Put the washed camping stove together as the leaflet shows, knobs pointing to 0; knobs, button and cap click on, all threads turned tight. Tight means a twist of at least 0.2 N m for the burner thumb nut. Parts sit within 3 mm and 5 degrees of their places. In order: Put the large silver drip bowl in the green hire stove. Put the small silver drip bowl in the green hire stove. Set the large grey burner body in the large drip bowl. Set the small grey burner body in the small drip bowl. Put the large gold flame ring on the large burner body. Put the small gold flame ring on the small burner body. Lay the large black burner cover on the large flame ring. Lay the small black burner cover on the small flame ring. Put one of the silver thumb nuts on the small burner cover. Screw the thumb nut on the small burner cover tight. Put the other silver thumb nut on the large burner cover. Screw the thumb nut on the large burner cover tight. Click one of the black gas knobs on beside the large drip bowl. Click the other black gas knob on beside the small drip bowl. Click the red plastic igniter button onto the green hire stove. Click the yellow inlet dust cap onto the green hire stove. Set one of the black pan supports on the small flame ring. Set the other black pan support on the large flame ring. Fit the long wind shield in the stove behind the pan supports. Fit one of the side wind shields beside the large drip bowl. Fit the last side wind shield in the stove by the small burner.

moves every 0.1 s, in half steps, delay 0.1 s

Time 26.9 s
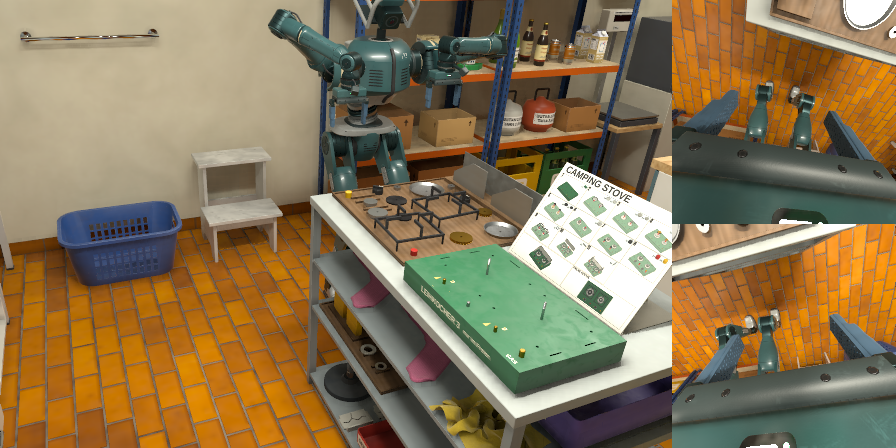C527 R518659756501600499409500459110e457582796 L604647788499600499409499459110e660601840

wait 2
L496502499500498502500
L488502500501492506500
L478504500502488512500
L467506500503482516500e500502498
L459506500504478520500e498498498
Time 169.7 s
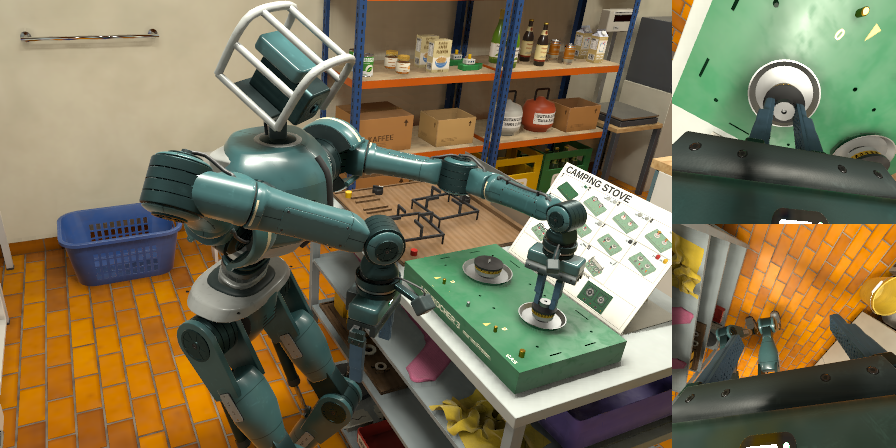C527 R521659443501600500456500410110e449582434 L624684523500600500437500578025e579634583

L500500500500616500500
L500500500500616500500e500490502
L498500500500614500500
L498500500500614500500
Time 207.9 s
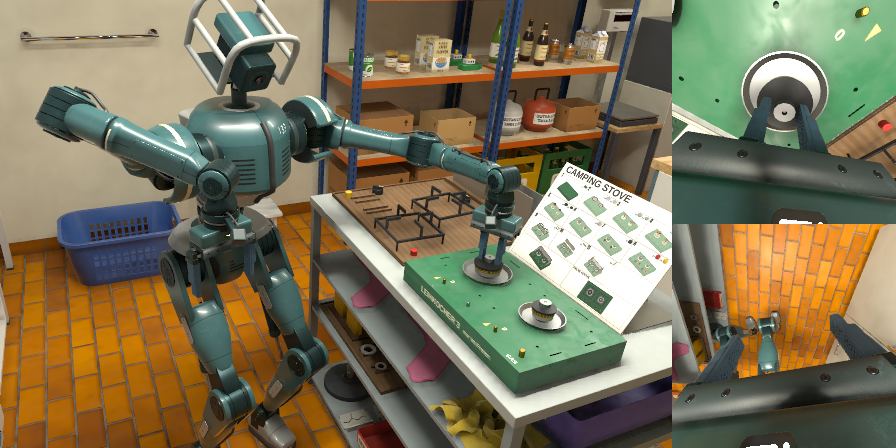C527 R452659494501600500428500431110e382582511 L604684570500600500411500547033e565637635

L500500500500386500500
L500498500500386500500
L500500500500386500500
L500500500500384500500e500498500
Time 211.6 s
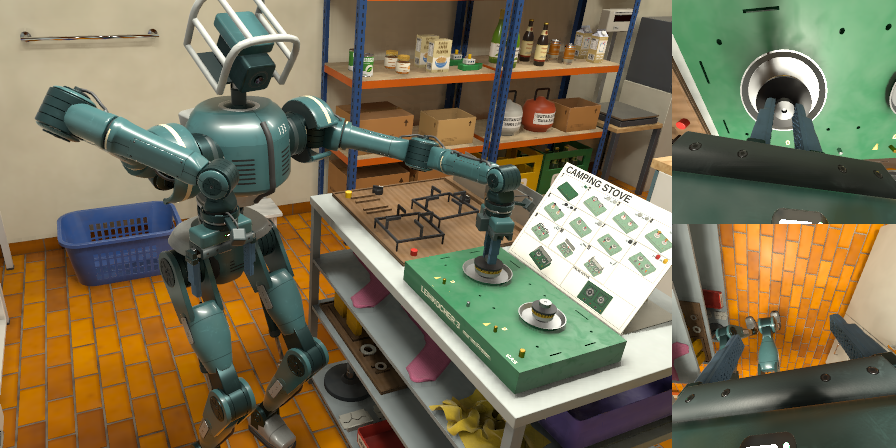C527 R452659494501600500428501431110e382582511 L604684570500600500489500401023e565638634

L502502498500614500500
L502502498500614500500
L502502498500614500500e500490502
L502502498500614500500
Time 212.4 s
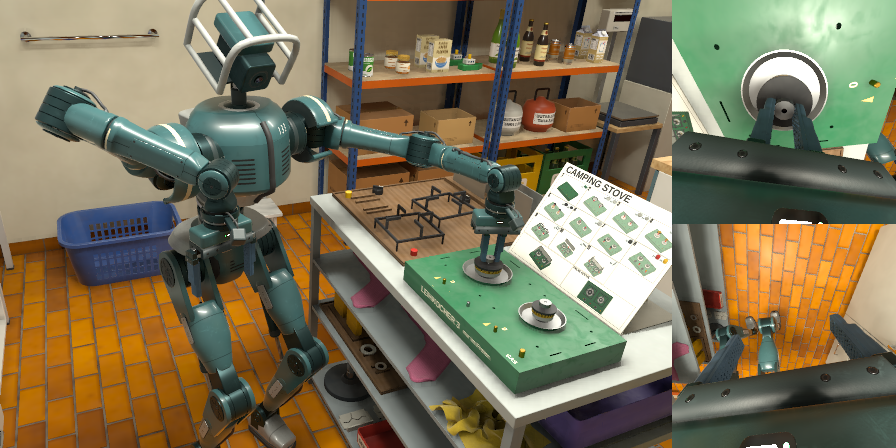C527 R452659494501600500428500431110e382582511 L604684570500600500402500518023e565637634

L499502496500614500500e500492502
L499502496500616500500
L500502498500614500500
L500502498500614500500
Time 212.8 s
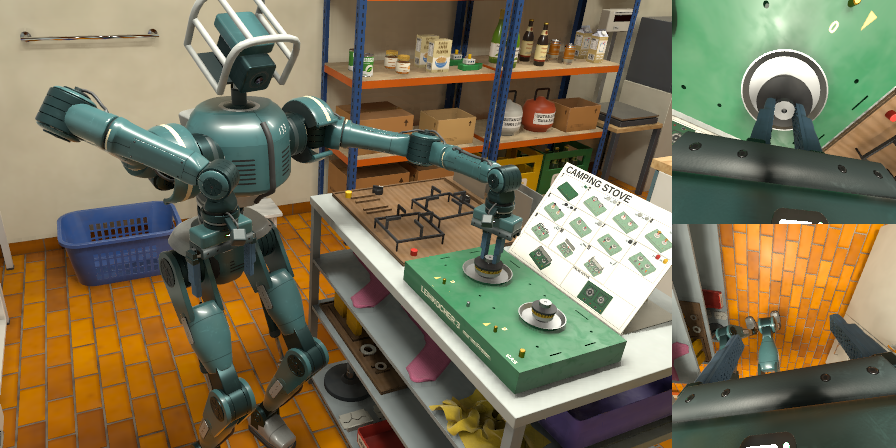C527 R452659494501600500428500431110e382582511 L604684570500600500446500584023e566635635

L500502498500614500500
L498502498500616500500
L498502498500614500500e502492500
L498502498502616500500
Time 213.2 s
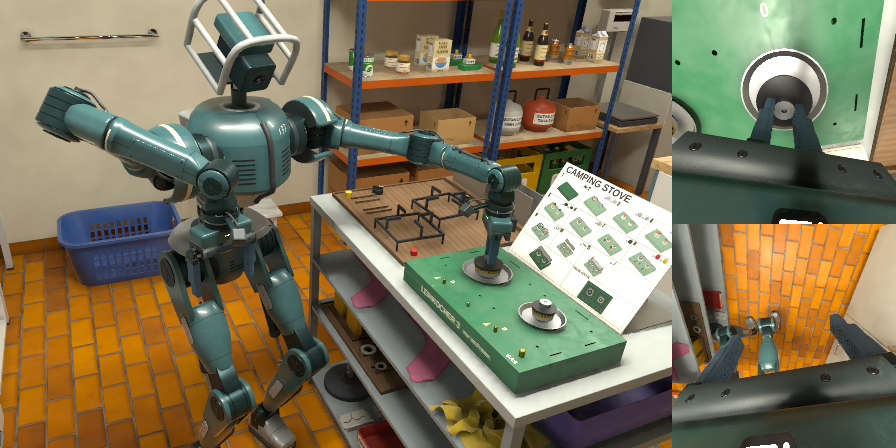C527 R452659494501600500428500431110e382582511 L604684570500600500525500597023e566635635

L498502500502608500500
L498502500502570500500
hold
hold
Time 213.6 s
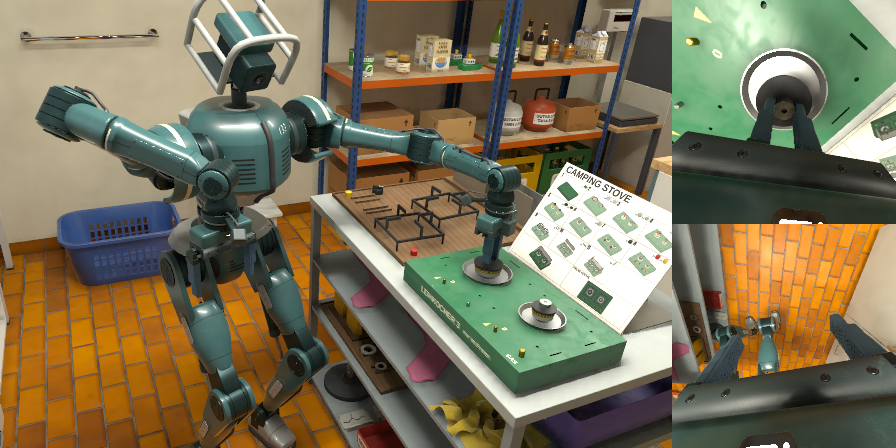C527 R452659494501600500428500431110e382582510 L604684570500600500576500565023e566634635

hold
L500502500500500500510
hold
hold
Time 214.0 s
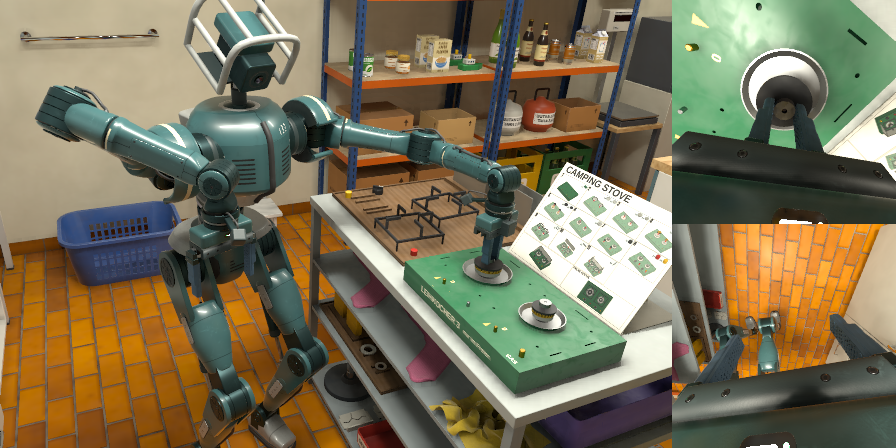C527 R452659494501600500428500431110e382582511 L604684570500600499577500564033e566635635

hold
L500500500502474500500
L500500500500430500500
L500500500500398500500
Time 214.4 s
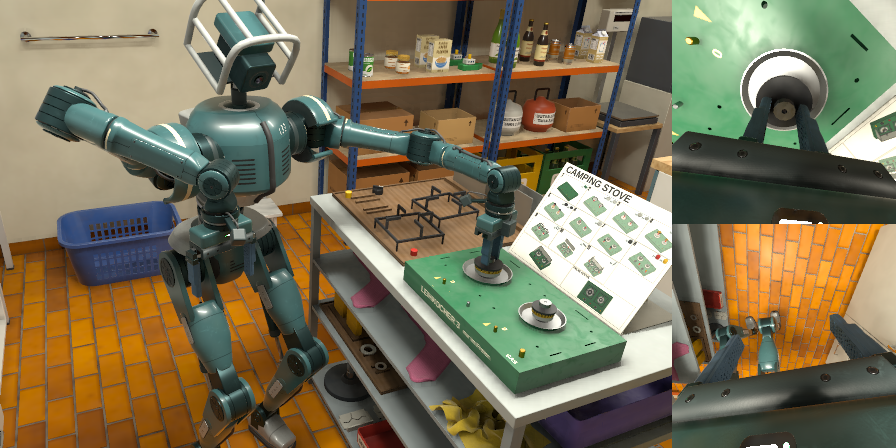C527 R452659494501600500428501431110e382582511 L604684570500600500560500580033e566635635

L500500502500388500500e499498504
L500500500500386500500
L500498500500386500500
L500500500500386500500
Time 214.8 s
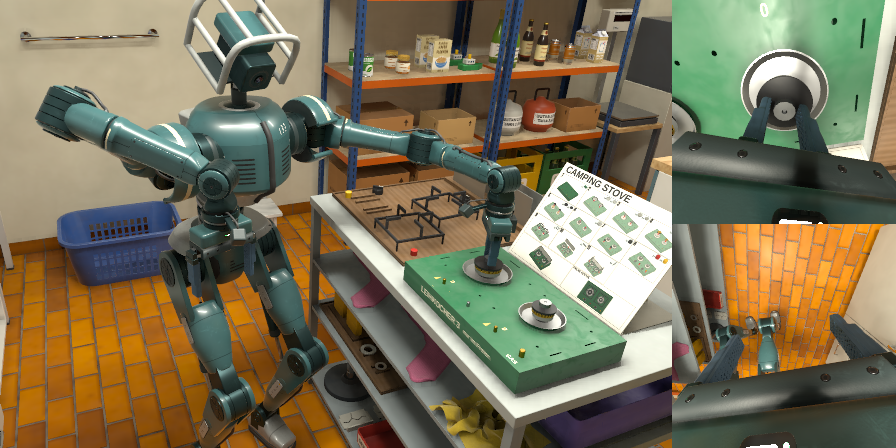C527 R452659494501600500428500431110e382582510 L604684570500600500484500599033e566635634

L500500500500384500500
L500500498500386500500e498500500
L500500500500386500500
L500500500500384498500
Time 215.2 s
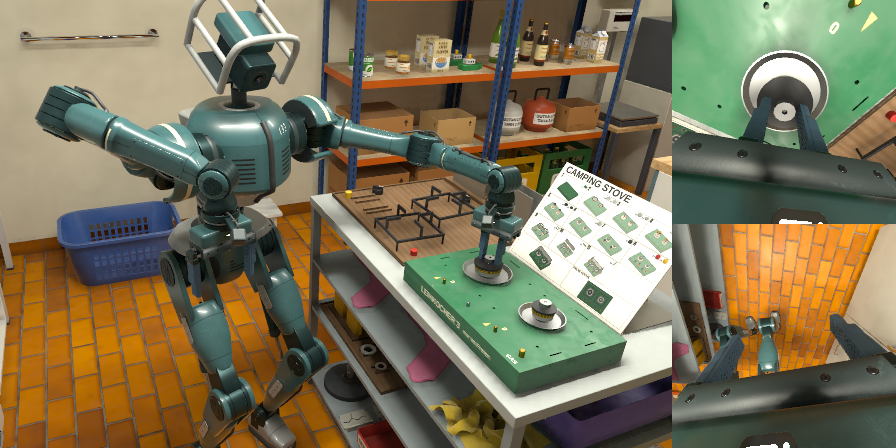C527 R452659494501600500428500431110e382582510 L604684570500600500417500555033e565636634

L500502500500386498500
L498500500498386500500
L500500500498386500500e500500502
L500500500500384500500
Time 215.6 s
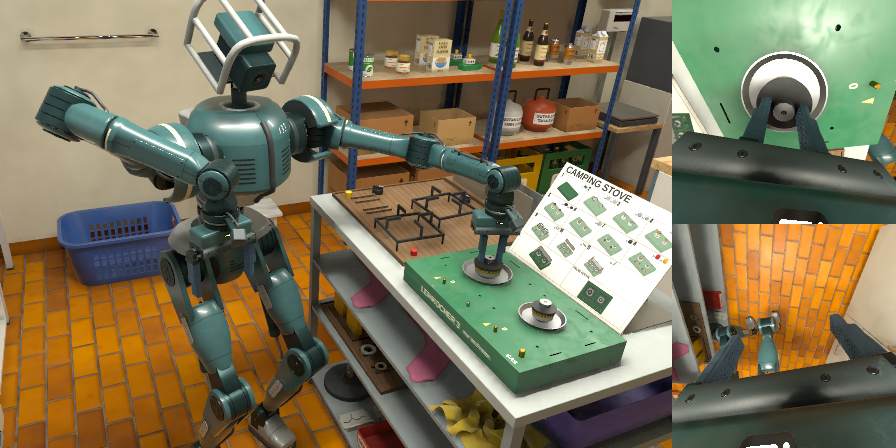C527 R452659494501600500428500431110e382582510 L604684570500600500403500477033e565637634

L500500500500384500500
L500500500500386500500
L500500500500386500500
L500500500498386500500e500502502
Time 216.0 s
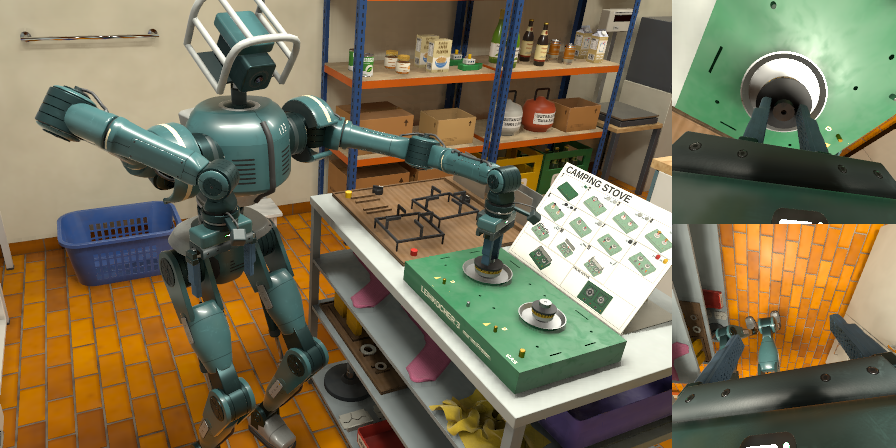C527 R452659494501600500428500431110e382582510 L604684570500600500451500413033e565638634

L500500500498386500500
L500498500500384500500
L500500500500386500500
L500500500500386498500
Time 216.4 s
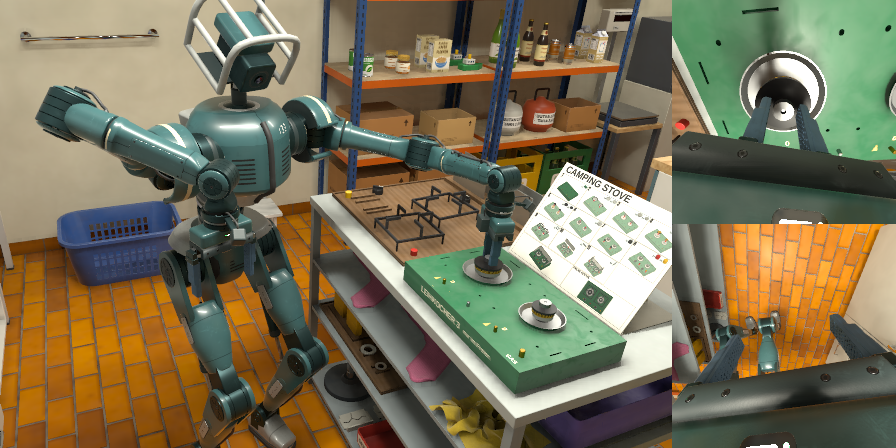C527 R452659494501600500428501431110e382582511 L604684570500600500531500405033e565639633

L500500500500386498500e499502504
L500500500498384500500
L500500500498386500500
L500502500500386500500
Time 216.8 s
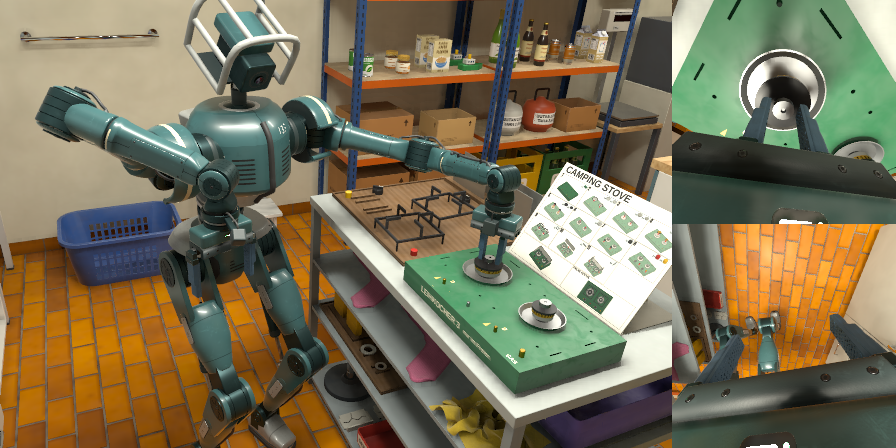C527 R452659494501600500428500431110e382582511 L604684570500600500591500458033e565640634

L500500500500386500500
L500500500500410500500e500498500
L500500500500454500500
L500498500500486500500
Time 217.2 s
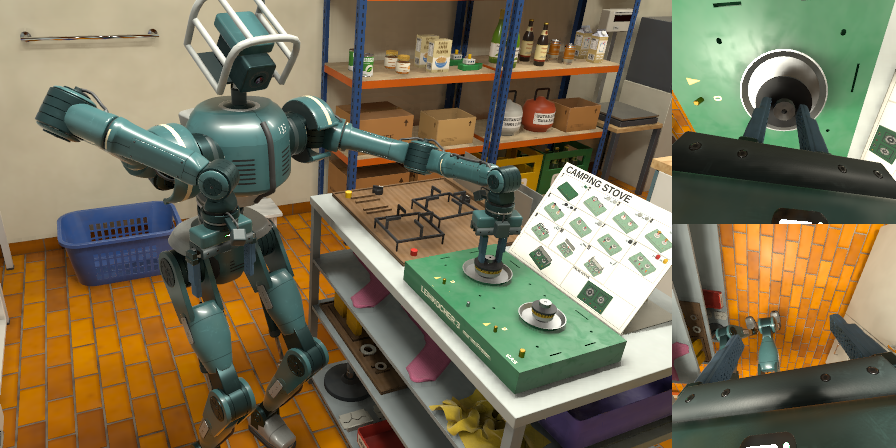C527 R452659494501600500428500431110e382582511 L604684570500600500598500517033e565641633

L500500500
hold
hold
L500500500500500500467
hold
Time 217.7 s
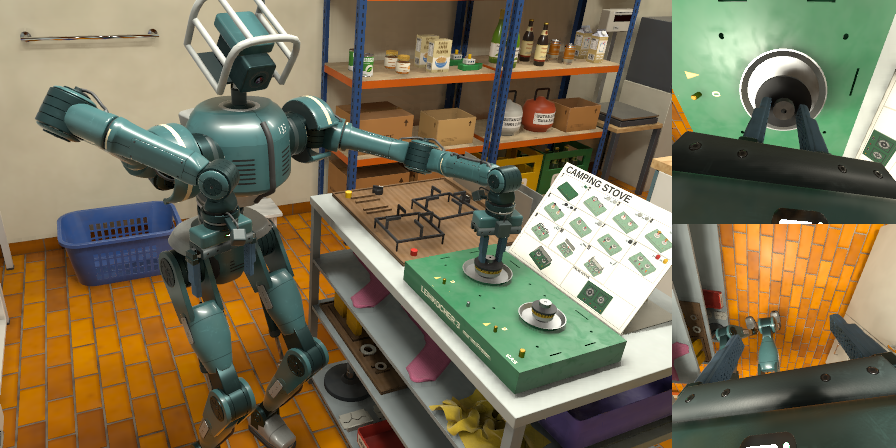C527 R452659494501600500428500431110e382582511 L604684570500600500598500518030e565641633

hold
hold
L500500500500526498500
L500500500500570500500
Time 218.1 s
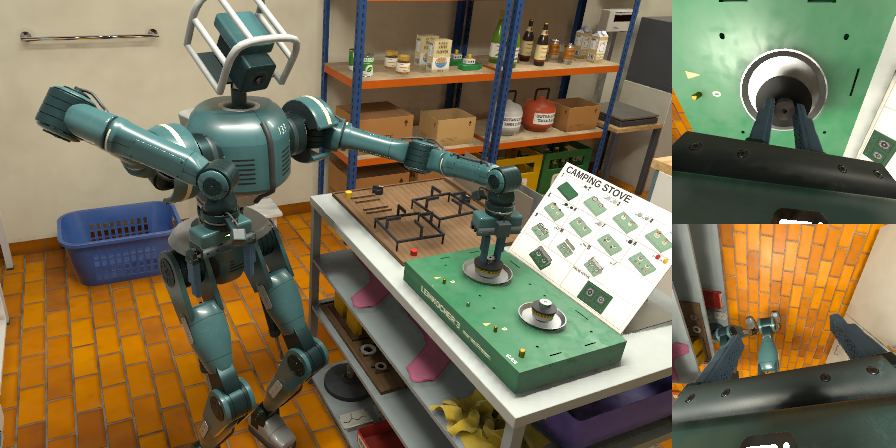C527 R452659494501600500428500431110e382582511 L604684570500600500599500512025e565641633

L500500500500602500500
L500500500500612500500
L502500500500614500500
L502500500500614500500
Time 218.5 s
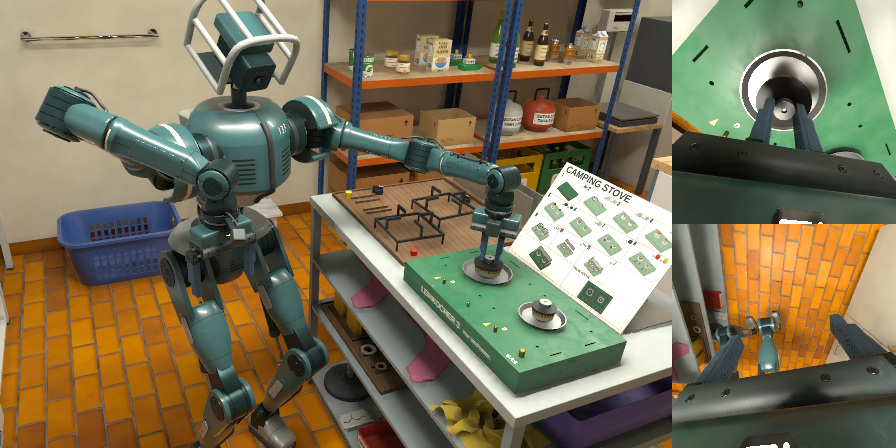C527 R452659494501600500428500431110e382582511 L604684570500600500580500440025e565640634

L502500500502614500500e502488500
L502500500502616500500
L502500500500614500500
L502500500500614500500
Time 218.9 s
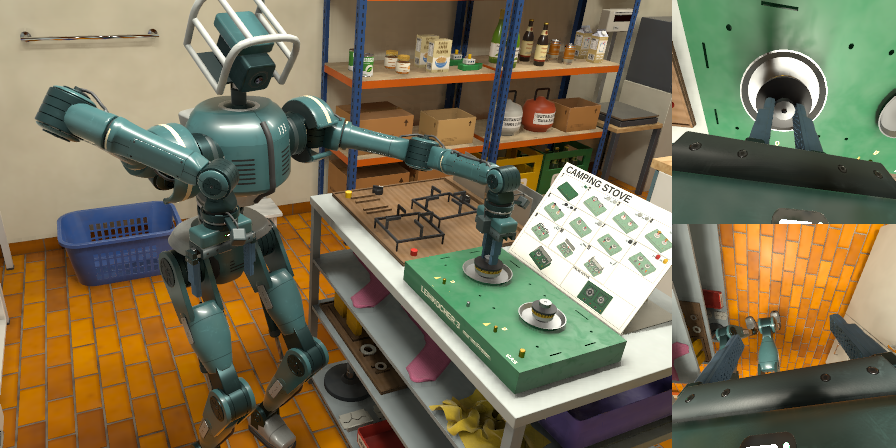C527 R452659494501600500428501431110e382582511 L604684570500600500511500401025e565639634

L502500500500614500500
L502500498500616500500
L502500498502616500500e502486498
L502500498502614500500
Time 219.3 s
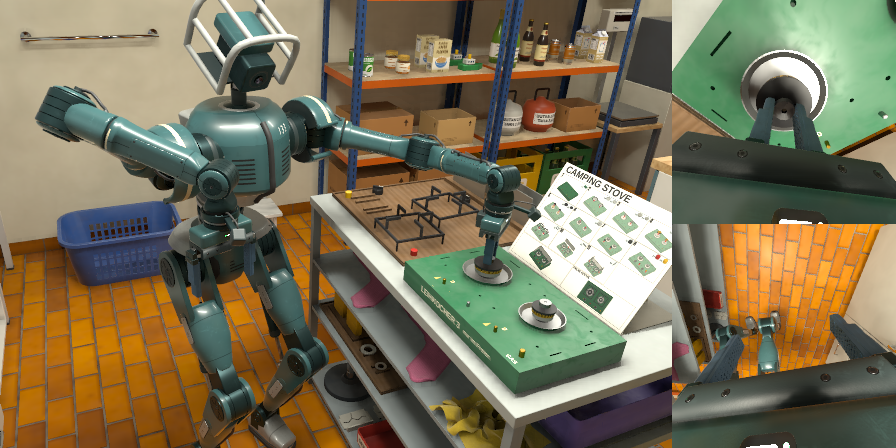C527 R452659494501600500428500431110e382582511 L604684570500600500434500425025e565638634

L502500498500614500500
L502500498500616500500
L502500498500616500500
L502502498500614500500
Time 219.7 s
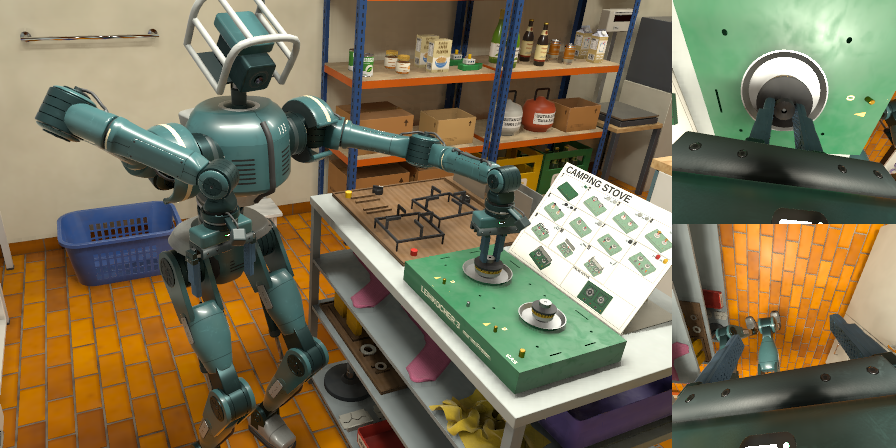C527 R452659494501600500428500431110e382582511 L604684570500600500400500497025e565637634

L501502496500614500500
L499500496500614500500e500492502
L499502496500616500500
L500502498500616500500
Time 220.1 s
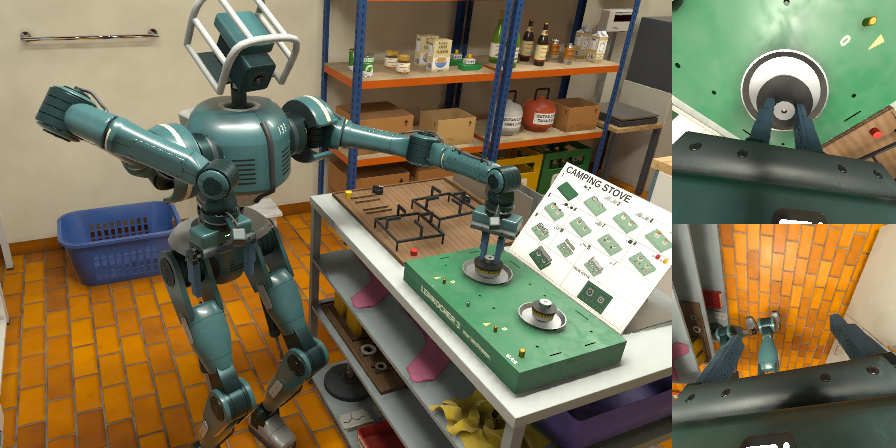C527 R452659494501600500428500431110e382582511 L604684570500600500430500571025e566636635

L500502498500616500500
L500502498500616500500
L498502498500616502500e500494500
L498502498502614502500
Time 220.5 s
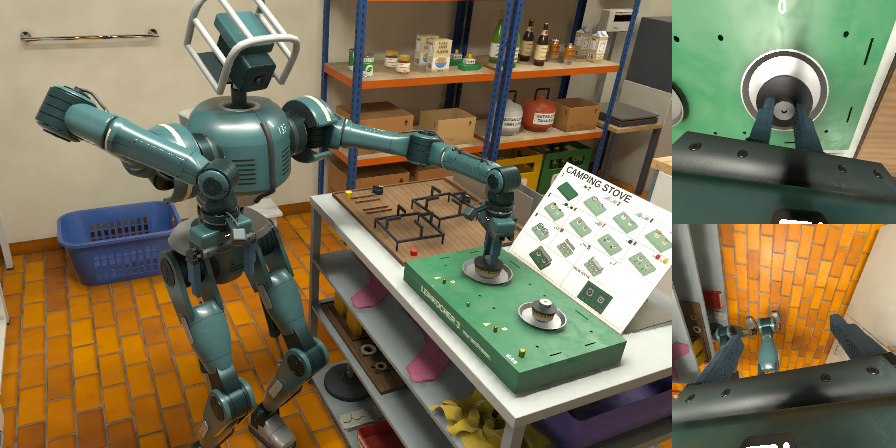C527 R452659494501600500428500431110e382582511 L604684570500600500505500600025e566635635

L498502498502614500500
L498502500500616500500
L498500500500592502500
L498500500500546502500
